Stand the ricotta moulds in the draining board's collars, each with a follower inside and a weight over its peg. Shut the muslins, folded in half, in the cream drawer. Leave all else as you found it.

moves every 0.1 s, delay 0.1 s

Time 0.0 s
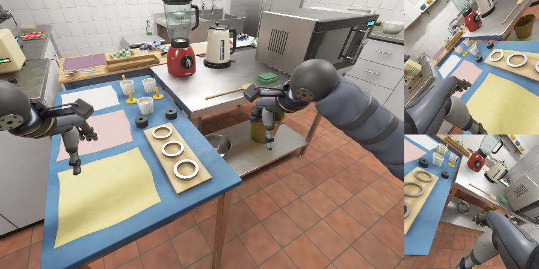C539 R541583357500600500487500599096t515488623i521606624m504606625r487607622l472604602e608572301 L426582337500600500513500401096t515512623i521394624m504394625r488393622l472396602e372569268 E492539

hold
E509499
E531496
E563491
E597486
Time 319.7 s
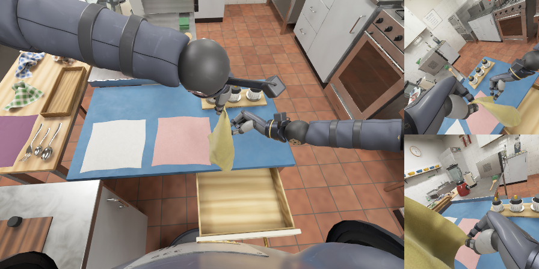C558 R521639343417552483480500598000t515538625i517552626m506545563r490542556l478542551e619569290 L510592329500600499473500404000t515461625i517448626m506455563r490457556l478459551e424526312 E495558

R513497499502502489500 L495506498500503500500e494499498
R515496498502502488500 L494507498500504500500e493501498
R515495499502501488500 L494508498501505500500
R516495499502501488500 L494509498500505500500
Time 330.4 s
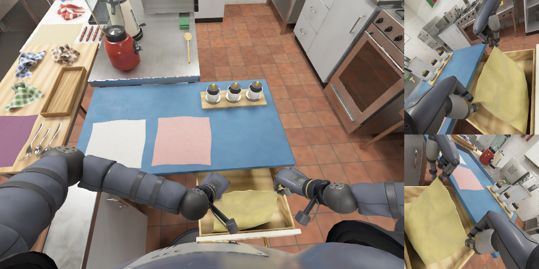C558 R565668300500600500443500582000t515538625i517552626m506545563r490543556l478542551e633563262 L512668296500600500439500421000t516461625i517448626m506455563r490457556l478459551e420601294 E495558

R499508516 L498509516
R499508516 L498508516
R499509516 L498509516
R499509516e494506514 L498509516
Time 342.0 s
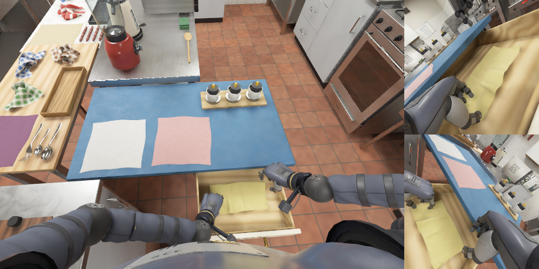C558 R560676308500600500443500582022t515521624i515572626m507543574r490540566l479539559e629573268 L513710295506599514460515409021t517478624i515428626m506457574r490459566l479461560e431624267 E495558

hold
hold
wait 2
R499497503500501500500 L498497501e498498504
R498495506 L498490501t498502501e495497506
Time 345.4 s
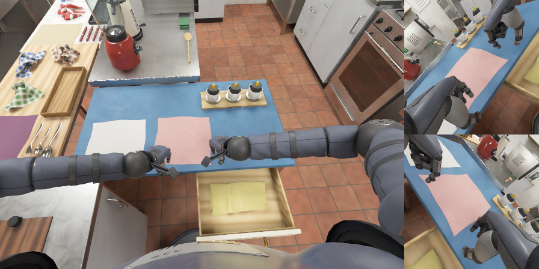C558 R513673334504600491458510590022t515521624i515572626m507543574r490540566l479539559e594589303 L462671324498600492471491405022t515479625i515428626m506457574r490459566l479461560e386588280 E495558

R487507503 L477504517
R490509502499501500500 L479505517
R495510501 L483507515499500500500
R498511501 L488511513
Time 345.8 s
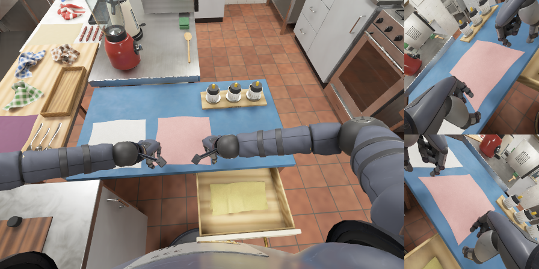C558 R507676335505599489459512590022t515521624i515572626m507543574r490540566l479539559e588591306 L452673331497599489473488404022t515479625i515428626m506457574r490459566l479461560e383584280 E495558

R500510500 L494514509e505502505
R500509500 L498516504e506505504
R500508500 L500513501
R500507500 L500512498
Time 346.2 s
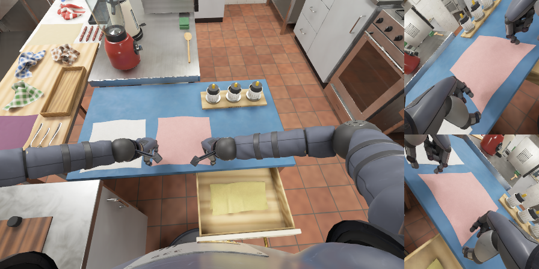C558 R506680335505599488459513590022t515521624i515572626m507543574r490540566l479539559e586594305 L449678335497599488473487405022t515479625i515428626m506457574r490459566l479461560e384585282 E495558

R500505500 L500509500
R500503499 L500506500
R500502500 L500503500
hold
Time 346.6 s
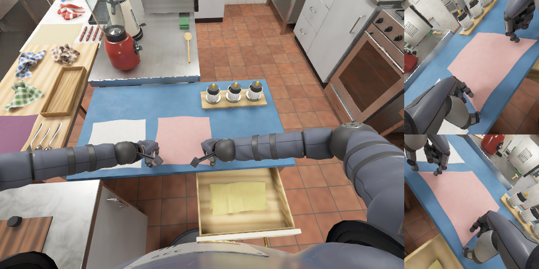C558 R506682336505599489459512590022t515521624i515572626m507543574r490540566l479539559e585595305 L449682335497599488473488405022t515479625i516428626m506457574r490459566l479461560e386587282 E495558

Li499500500
hold
R501502499 L500502499i499499500
R501502496i501501500 L500501495
R501501492 L500501490
R501502489i501500499 L500502488
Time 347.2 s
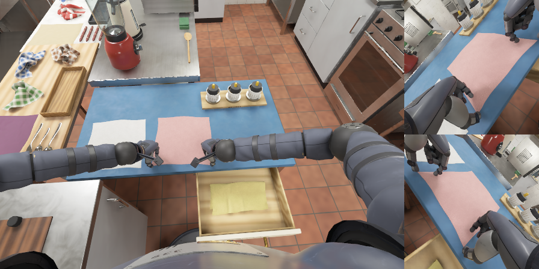C558 R506682335505599489459512591022t515521624i515573626m507543574r490540566l479539559e585595304 L449682335497599488473488404022t515479625i514427626m506457574r490459566l479461560e386587281 E495558

R501502489 L501502487i501503499
R502502489i500497499 L501502486i501505499
R502501489i500496500e502499499 L501502486
R501501489 L501502487i501505500
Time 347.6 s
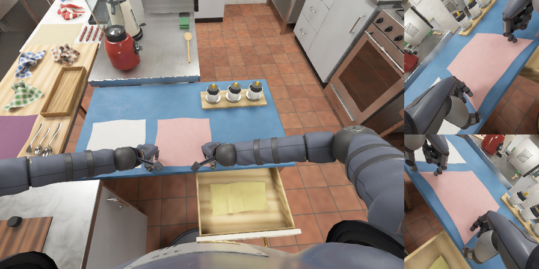C558 R506682332505599489459512591023t515521624i515575625m506544575r490540566l479539559e587596303 L449682330497599489473488404023t515479625i514425625m506457574r490459566l479461560e384588279 E495558

R501501490i501496500 L500501487
R501502490 L500501486i501505500
R501502490 L501502486
R502502489i500496500 L501502487i501505500
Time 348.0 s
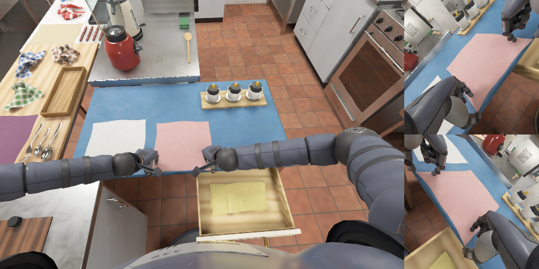C558 R507682328505599489459512591022t515521624i515573625m506544575r490540566l479539559e588596302 L449682325497599489473488404022t515479625i515427625m506457574r490459566l479461560e383589276 E495558

R502502489 L501502487
R502502491 L500502488i501505499
R501502493 L500502490e499500499
R501502495i501496500 L500502493e500499501
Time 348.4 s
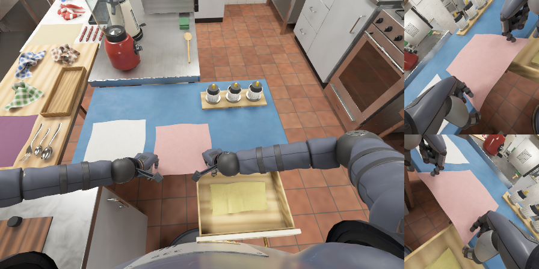C558 R507682325504599489459511591022t515521624i515573625m506544575r490540566l479539559e589597301 L450682321497599489473488404022t515479625i515428626m506457574r490459566l479461560e382590274 E495558

Ri501496500
Li500502500
L500501499
hold
Rt500497500i500499500 Lt500503500i500498500
R501502495 L500501498i500497500
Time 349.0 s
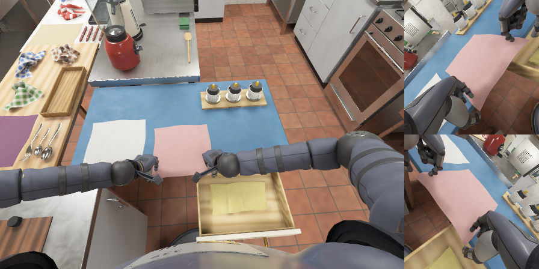C558 R507682324504599489459511591022t515521624i515573626m506544575r490540566l479539559e589597300 L450682320497599488473488404021t515479625i515429625m506457574r490459566l479461560e381589274 E495558

R501502493i501500500 Li500496500
R501502492i501499499 L500500497
R501502492 L500499497500500500500i500496501
R501500493501499500500 L500498498502500500500
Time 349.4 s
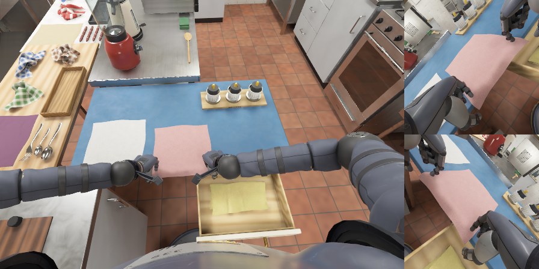C558 R507682322505599489459512591026t514518624i515575626m506544575r490540566l479539559e589598300 L450682319497599488473488404025t515482625i515427625m506457574r490459566l479461560e381589273 E495558

R501497494504500501500 L500496498505500499500
R501496495506500503500i500499500 L500496497507500498500
R501497495508499504500i500501500 L500498495509500497500i500501500
R501498496511499505500i499502501e509505489 L500499494512501497500
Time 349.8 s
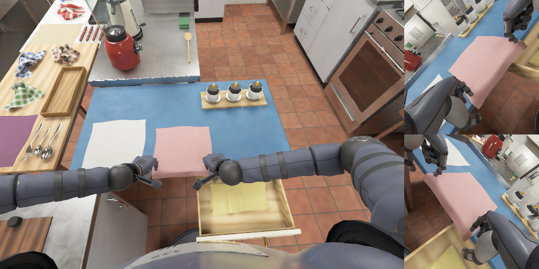C558 R508681320503600494459506591025t514518624i516573625m506544575r490540566l479539559e591599297 L450681318498600494473494404027t515482625i515424626m506457574r490459566l479461560e380590270 E495558

R501499497512499506500 L499500494513501497500
R501500498513498506500i500501500 L500500494513502496500
R501501498513498506500 L500500493513502496500
R501501497512499506500 L499500493513501496500
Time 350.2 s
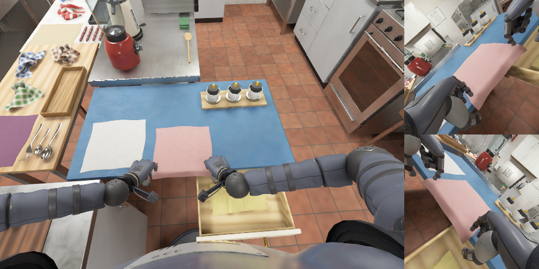C558 R508681319495599511457488589026t514518624i515575626m506544575r490540566l479539559e595602292 L450681317504599512471513405027t515482625i515424626m506457574r490459566l479461560e378594261 E495558

R501501497512499507500 L499501494514501496500
R502502496513500507500 L499502495514500496500e502509482
R502503496513500506500 L499504495513500496500
R501504496512500506500 L500505496513500496500
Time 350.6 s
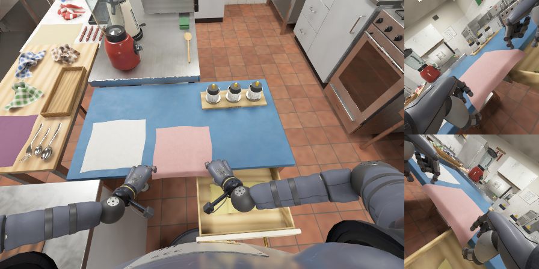C558 R508681319486595529458468585026t514518624i515575625m506544575r490540566l479539559e597606284 L450681315509595531472532410027t515482625i515424626m506457574r490459566l479461560e377597252 E495558

R501506496512500506500e497510489 L500506496514500496500
R501507495513500506500 L500506496514500496500
R501507495513500506500 L500506496513500496500
R501507496512500506500 L500506497513500496500
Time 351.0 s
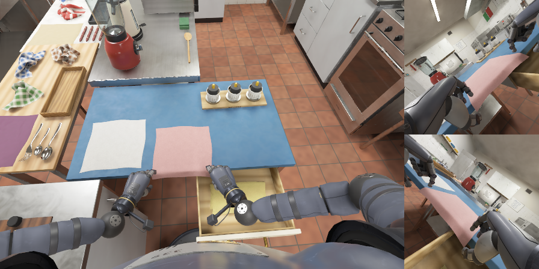C558 R508683318478586546462449577026t514518624i515575625m506544575r490540566l479539559e596610279 L450683314515586549474551418027t515482625i515424626m506457574r490459566l479461560e380602246 E495558

R501507497512500506500 L500507497513500496500
R501507499512500506500 L500507498512500496500
R499507500511500506500 L501507500511500496500
R498506503509500505500 L501506504510500497500
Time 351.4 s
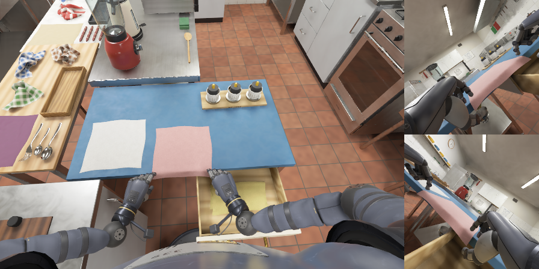C558 R508686317470573562468431565026t514518624i515575625m506544575r490540566l479539559e591616274 L450686313521573565478568430027t515482625i515424626m506457574r490459566l479461560e386609245 E495558

R497505506507500504500 L501505507509500498500
R497503509505500502500 L502503510506500499500
R496502511503500501500 L503502512503500499500
R496501512 L502501512
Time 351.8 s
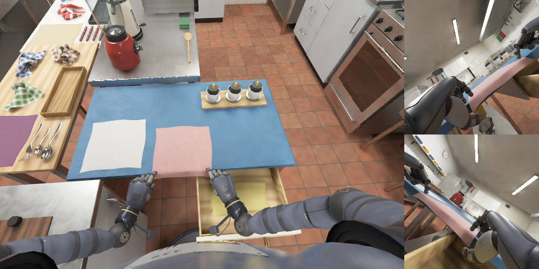C558 R507687319466565568471424559026t514518624i515575625m506544575r490540566l479539559e587618274 L451687316523565572480576438027t515482625i515424626m506457574r490459566l479461560e390612246 E495558

R497500511 L501500511
R498500508500500500500 L501500509
R498500506 L501500506
hold
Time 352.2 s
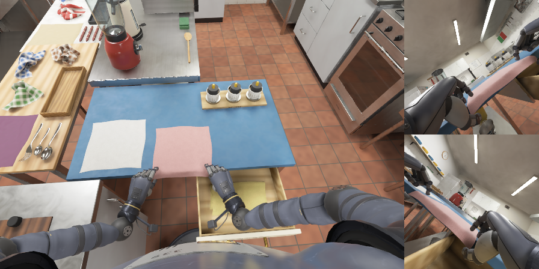C558 R506688324466564568471424558026t514518624i515575625m506544575r490540566l479539559e585618275 L451687321523564573481576439027t515482625i515424626m506457574r490459566l479461560e392613248 E495558

hold
hold
R500501497 L501500502
R500502495 L501500503
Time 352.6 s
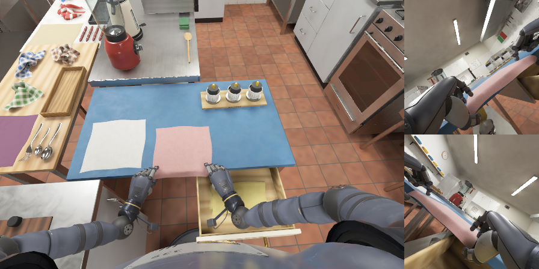C558 R505688324466564569471424558026t514518624i515575625m506544575r490540566l479539559e585618275 L452687321523565573481576438027t515482625i515424626m506457574r490459566l479461560e392613249 E495558

R500503493 L501499503
R501503493 L500498502
R500503494 L500497501
R500503495 L499496499
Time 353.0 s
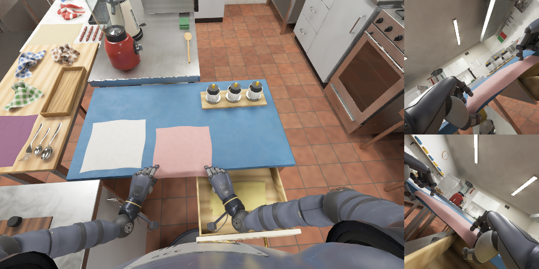C558 R505689322466564568471424558026t514518624i515575625m506544575r490540566l479539559e584619274 L452687322523565573481576438027t515482625i515424626m506457574r490459566l479461560e392613249 E495558

R499503497 L500495496
R499503499 L501495494
R499503501 L501496494
R498503502i500498500 L500496494
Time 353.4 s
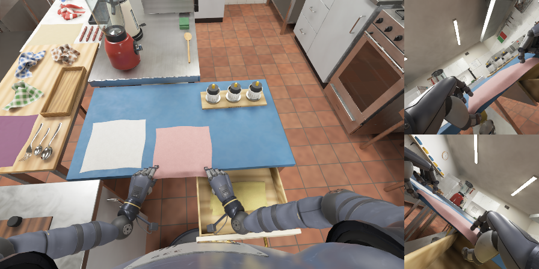C558 R505690321466564569472423557027t515518624i515577625m506544575r490540566l479539559e583620273 L452685321523565573481576438027t515482625i515424626m506457574r490459566l479461560e391612248 E495558

R498502503i500497500 L500497495
R498502503 L500498496
Ri501496501
R499502503
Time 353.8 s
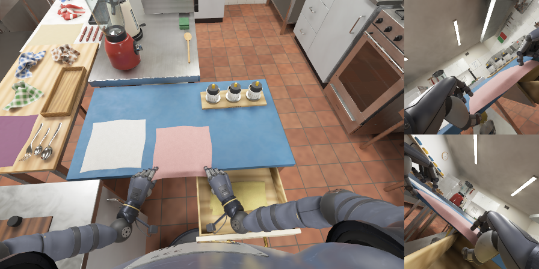C558 R505690321466564569472423557027t514518624i514577625m506544575r490540566l479539559e583620274 L452684319523565573481576438027t515482625i515424626m506457574r490459566l479461560e389611247 E495558

hold
Ri501495500
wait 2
Ri500495499
hold
R500500501
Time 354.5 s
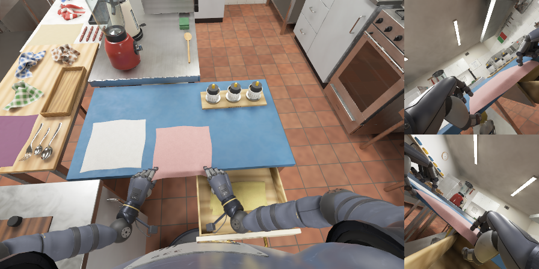C558 R504690322466564569472423557027t514518624i515576626m506544575r490540566l479539559e583620274 L452684319523564573481576438027t515482625i515424626m506457574r490459566l479461560e389611247 E495558

R500497501i501495499e503497505
R500496503
R500497505
R500499507i500502501
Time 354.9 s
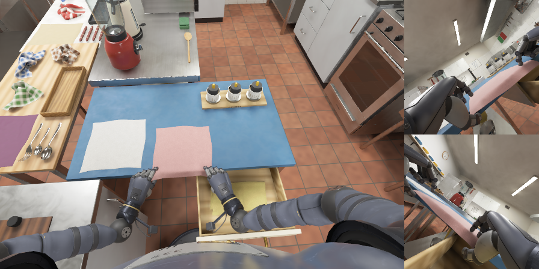C558 R504688323466564569471424558024t514518624i516572624m506544575r490540566l479539559e584619275 L452684319523565573481576438027t515482625i515424626m506457574r490459566l479461560e389611247 E495558

R499499507i499503501 L500500499
R499498505
R499496503i500501500
R500494500i500501500
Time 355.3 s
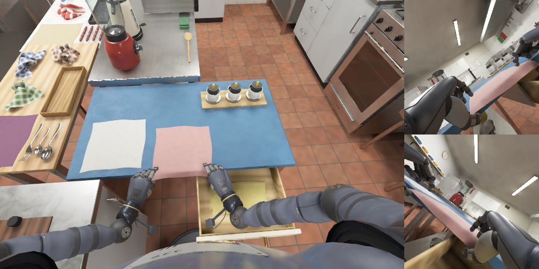C558 R504688325466565568471424558026t515518624i515574625m506544575r490540566l479539559e583619276 L452684319523565573481576438027t515482625i515424626m506457574r490459566l479461560e389611247 E495558

R501493497
R501493495
R500494494
R500496494
